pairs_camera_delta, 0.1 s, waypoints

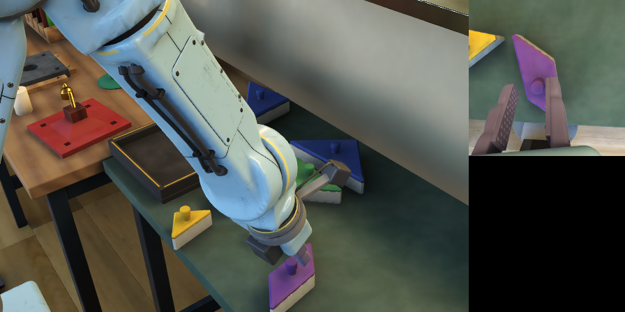R 83 126 737, 36 57 74, 70 36 -61, 31. Camera 600, -8 -82 -56

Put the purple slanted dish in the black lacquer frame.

position x=-2 y=+18 z=+14 rotation rx=+0.1 ry=+0.0 rz=+0.0 grip=-31
